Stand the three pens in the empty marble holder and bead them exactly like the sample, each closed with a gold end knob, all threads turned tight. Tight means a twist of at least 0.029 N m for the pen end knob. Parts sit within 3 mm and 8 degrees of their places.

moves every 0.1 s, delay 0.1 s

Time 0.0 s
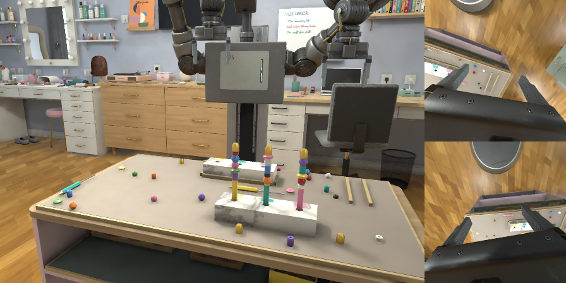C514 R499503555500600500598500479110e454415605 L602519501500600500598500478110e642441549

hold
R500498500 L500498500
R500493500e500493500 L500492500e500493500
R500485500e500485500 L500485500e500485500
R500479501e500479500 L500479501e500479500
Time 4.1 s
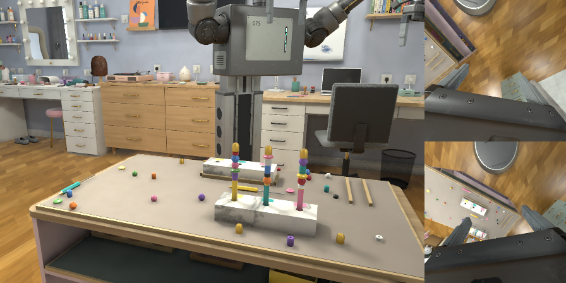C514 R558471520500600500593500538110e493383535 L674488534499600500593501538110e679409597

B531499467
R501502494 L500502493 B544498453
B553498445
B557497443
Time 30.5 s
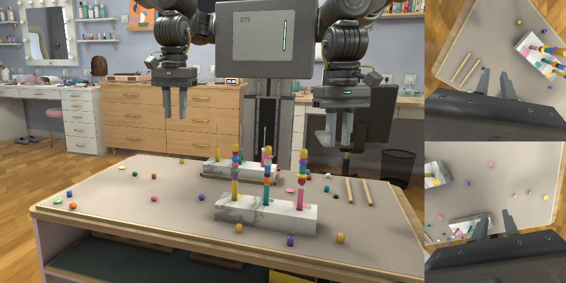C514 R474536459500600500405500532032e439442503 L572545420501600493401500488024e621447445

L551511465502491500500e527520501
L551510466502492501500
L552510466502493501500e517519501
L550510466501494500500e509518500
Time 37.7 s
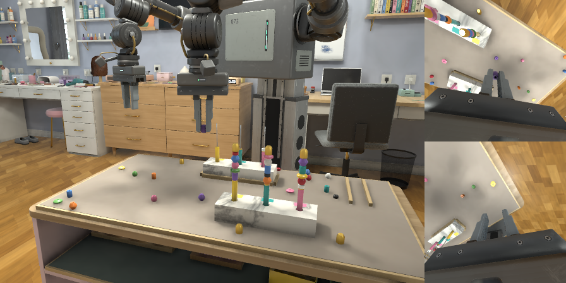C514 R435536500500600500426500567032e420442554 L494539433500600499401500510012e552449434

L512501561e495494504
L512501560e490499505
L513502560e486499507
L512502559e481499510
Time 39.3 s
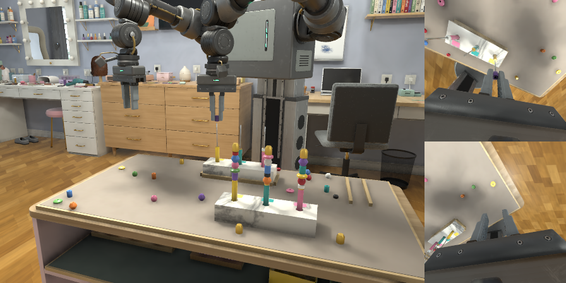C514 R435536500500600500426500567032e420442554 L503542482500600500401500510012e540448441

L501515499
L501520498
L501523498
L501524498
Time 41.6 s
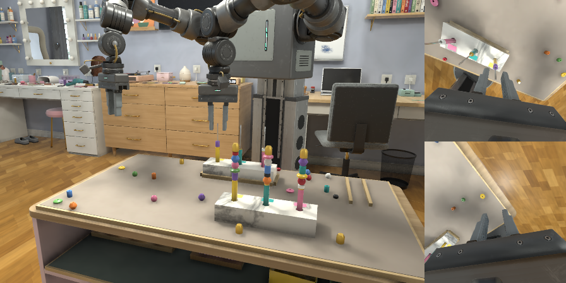C514 R418543505497600497429500570032e415446560 L504547480499600500401499514028e540453440

R447521513496506505500 L510468495500529499500
R448521513496507505500e489514518 L513472493500530500500e519474498
R449521513495507505500e489518518 L514480492500524500500
R448520513495506505500e489524518 L515487492500517499500
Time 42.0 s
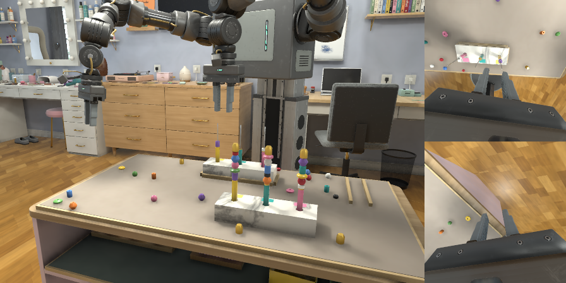C514 R395552510490599492436500577032e409453569 L508534478499600500415500553028e547441439

R448520513496506505500 L509494495500508499500
R447521513497506505500
R447521513497506505500 L500500499500500500500
R450520513497505505500e498526504
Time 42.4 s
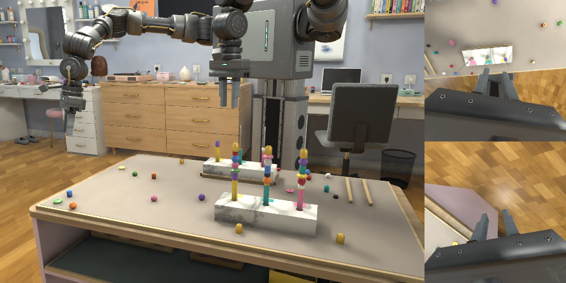C514 R373561516483598488443500582032e405463575 L511531476500600500421500562028e552438438

R459516510e499525500
R471511507499502502500e502517496
R485505503
hold
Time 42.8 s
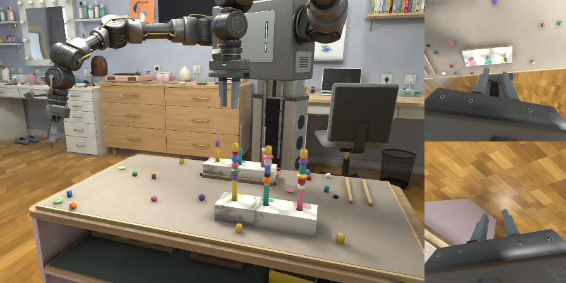C514 R357568521479597487447500585032e405472574 L511531476500600500421500562028e552438438

hold
hold
R500500500
B500500507
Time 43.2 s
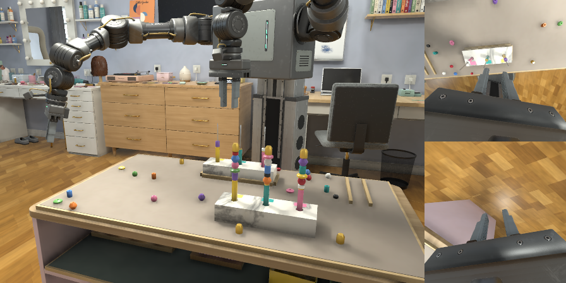C514 R356568521478597487447500585032e405473574 L511531476500600500421500562028e552438438

B500500520
R501499498 B500500535
R502499497 B500500547
L502500498 B500500558
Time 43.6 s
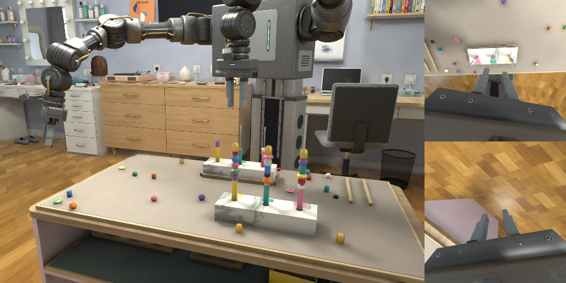C514 R361568506479597485441500581032e405473566 L518531473500600500417500556028e559438438

R501500499 L502500499 B500500566
R501499499 B500500571
B500500573
B500500574
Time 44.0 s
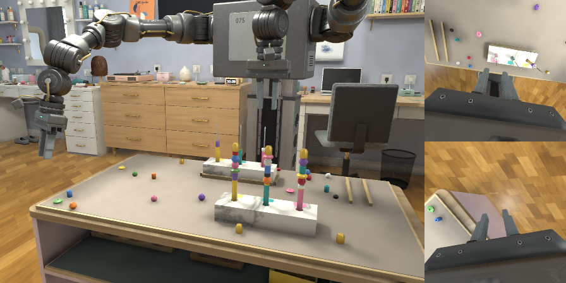C514 R379568468483597481426500567032e410473537 L540531468500600500407500538028e586438441

B500500570
B500500562
R499500501499500500500 B500500555
B500500543
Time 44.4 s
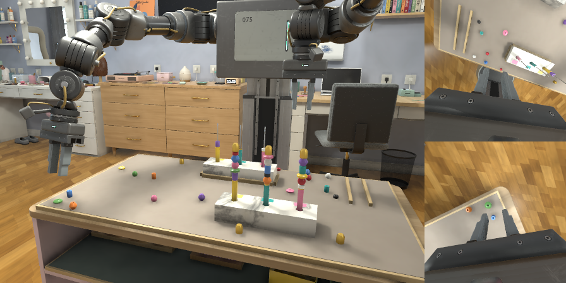C514 R405568434487597478414499551032e422473507 L563532467500600500402500518028e613438451

R499500501 B500500532
R499500501 B500500517
R498500502 L498500500
hold
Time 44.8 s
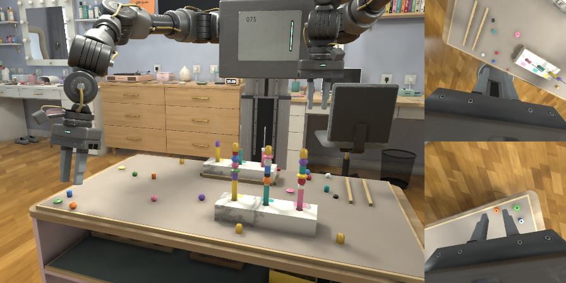C514 R417568422488597477410500543032e429473494 L571532468500600500400500510028e626438457

hold
R500500500
hold
hold
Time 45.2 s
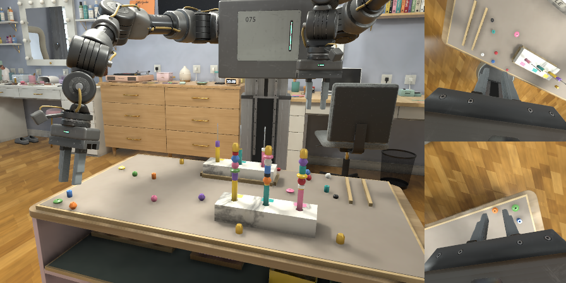C514 R416568423489597477410500544032e428473495 L571532468500600500401500510028e625438457

hold
hold
R501507499500500500497 L500511500
R502514498501499500500 L501524500
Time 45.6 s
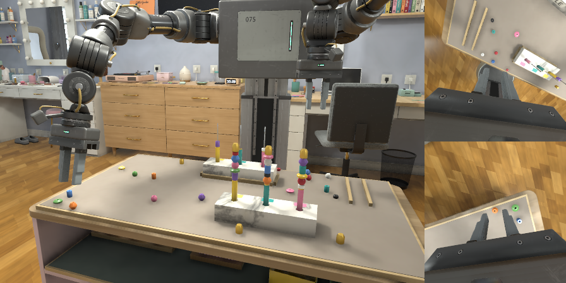C514 R416568423489597477410500544032e428473495 L570532468500600500401500510028e625438457

R503518498 L501538500
R502517498 L501547500
R502511499 L501551501
L501551501e495540493
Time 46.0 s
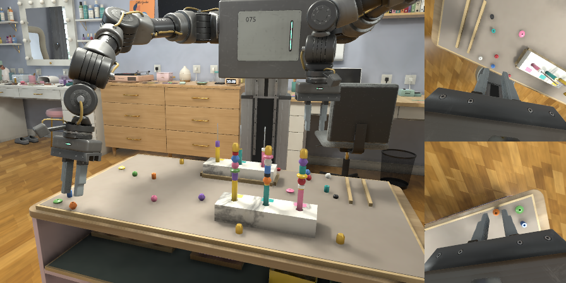C514 R417575422489597478410500543029e431478493 L571549468500600500400500510028e623450453

L502552501e493541496
L502550501e495540497
L501541500
L500529500
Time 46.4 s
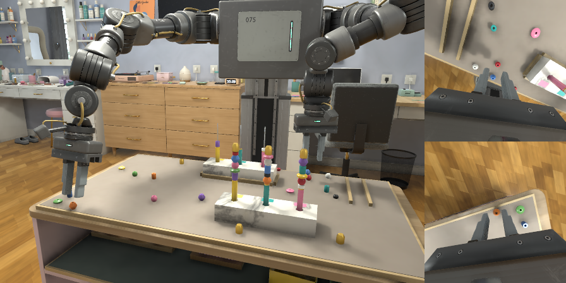C514 R417575422489597477410500543029e431479493 L571571468501600500401501510028e620468451

L501515501
L500504501500499500500
hold
hold
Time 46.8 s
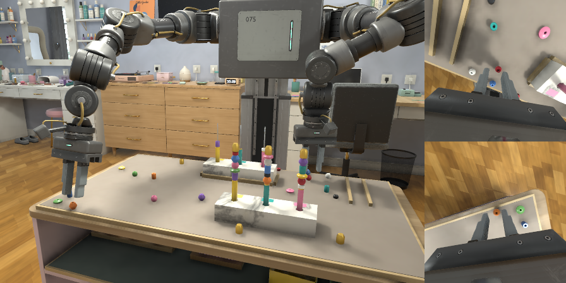C514 R417575422489597477410500543029e432479493 L571577468501600500400501509028e620475451

L497501499
L494504499
L495510499
L498514500
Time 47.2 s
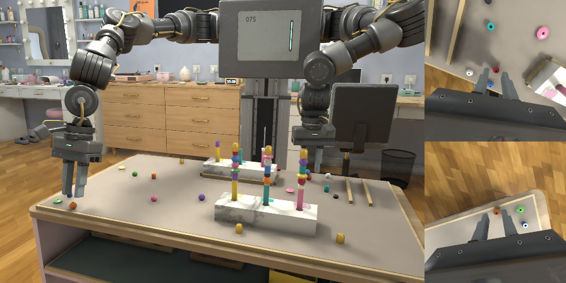C514 R417575422489597477410500543029e432479493 L570578468500600500400500509028e619476451

L500513500
L501509500
L501506500
L500503500499500500484
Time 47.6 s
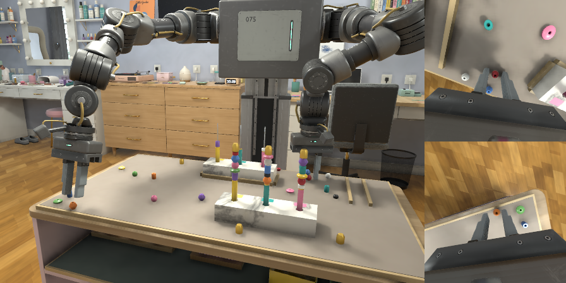C514 R417575422489597477410500543029e432479493 L570583468500600500400500509028e618480452

hold
L500500500500500500500
hold
hold
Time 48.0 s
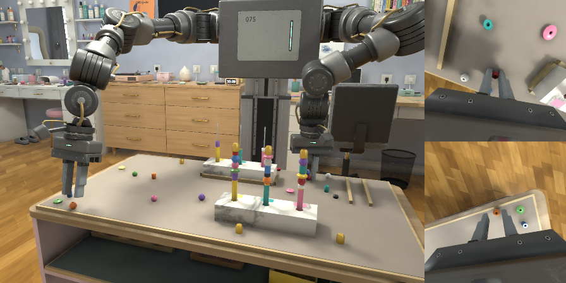C514 R417575422489597477410500543029e432479493 L570583468501600500400501509015e617481452

hold
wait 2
L500488500
L497474501
L490460501e492468498
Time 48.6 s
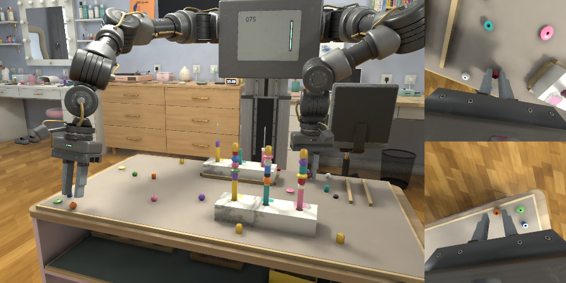C514 R417575422489597477410500543029e432479493 L570580467500600500400500509015e618479452

Re500500500 L482452501e486460499
L477449501e481457501
L473449502
L471451502
